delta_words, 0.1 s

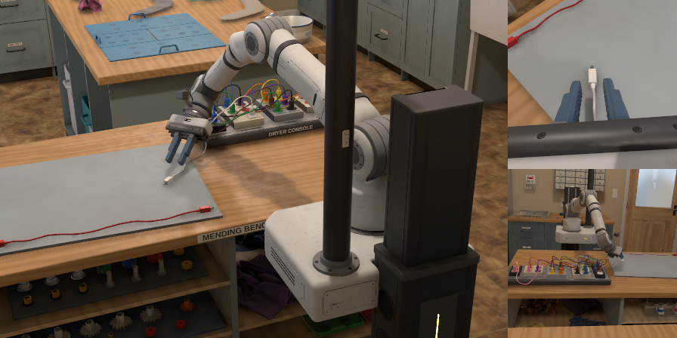R -225 880 1877, -35 57 -74, -90 1 44, 26. Base. Camera 937, -1 44 90, 100 2 0

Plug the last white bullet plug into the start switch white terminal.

R left 10 down 19 near 22 cw 1
